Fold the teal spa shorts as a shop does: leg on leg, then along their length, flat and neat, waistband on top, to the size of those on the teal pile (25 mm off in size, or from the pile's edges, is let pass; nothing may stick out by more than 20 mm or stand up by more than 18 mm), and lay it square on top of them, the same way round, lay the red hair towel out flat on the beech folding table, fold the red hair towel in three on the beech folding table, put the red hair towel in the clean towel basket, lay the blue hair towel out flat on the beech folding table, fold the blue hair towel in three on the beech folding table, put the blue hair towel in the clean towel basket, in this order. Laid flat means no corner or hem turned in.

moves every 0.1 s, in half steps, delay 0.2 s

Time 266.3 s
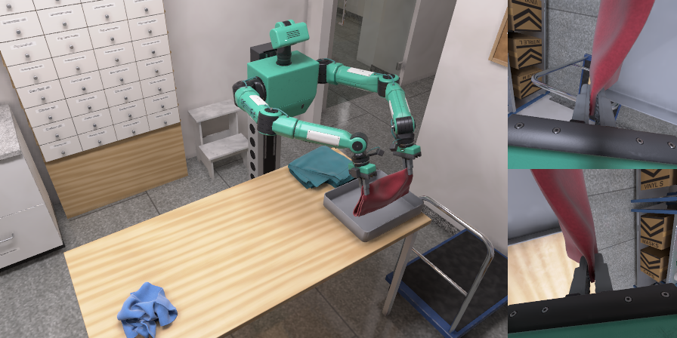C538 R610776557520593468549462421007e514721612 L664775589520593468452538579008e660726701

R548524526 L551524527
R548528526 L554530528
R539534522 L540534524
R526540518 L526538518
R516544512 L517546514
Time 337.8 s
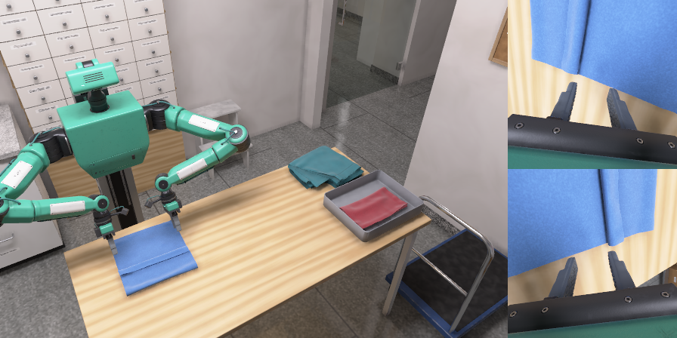C538 R353825524521590462544457422044e278733492 L413823556521590462456544578043e480746617

R493492508 L494490510505500502500
L497494506503500501500
hold
hold
hold
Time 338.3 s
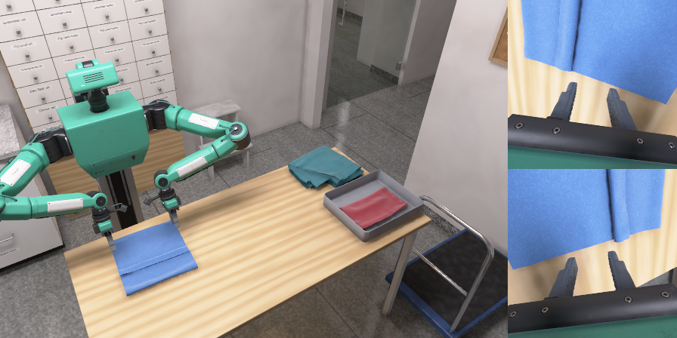C538 R351822527519592467545462419044e276730492 L411821558518593468455537581043e480742617

hold
R499498503 L500500500
hold
L500500500
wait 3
R503498496504500503540 L501498497503500501540
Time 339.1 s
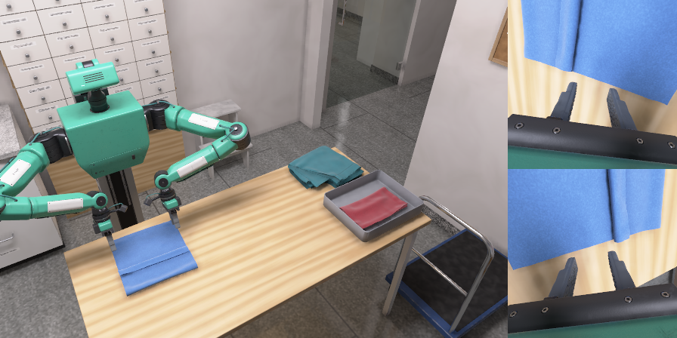C538 R351822527519592467545462419044e277730492 L412821558518593468455537581043e480742617

R507498492506500503540 L504498491505500504540
R511500487507502505540 L507498483507500505540
R513502486510502506533e507486501 L507500480510502506531
R516502480513500507500 L508502477513502507500
R520502478514500506500 L512504476514500509500
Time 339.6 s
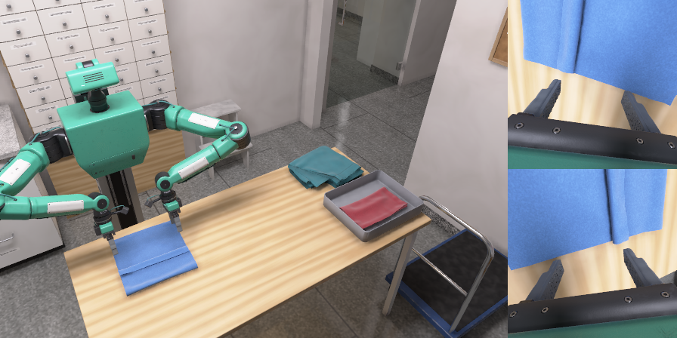C538 R353823525516594471546467417096e277729492 L413821555516595472454533583097e480742617

R522504477515500508500 L513506473514500509500
R521506475515500508500 L512506471515500508500
R521508475514500509500 L512508471515500508500
R519512476514500509500 L513510473515500508500
R517514477514500509500 L514514475514500509500
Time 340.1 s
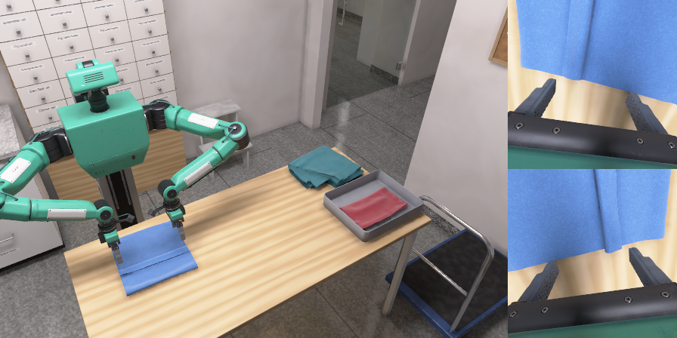C538 R358824518509598484547482414100e278727493 L416823547509598485453518586100e479741614

R515518478513500507500 L512518476513500507500
R515518481512500505500 L511518478510500506500e490506481
R512516484509500504500e518512499 L508518482510500506500
R510514490506500503500e515508499 L506514486507500505500
R508510494505500502500e511510499 L504510491505500504500
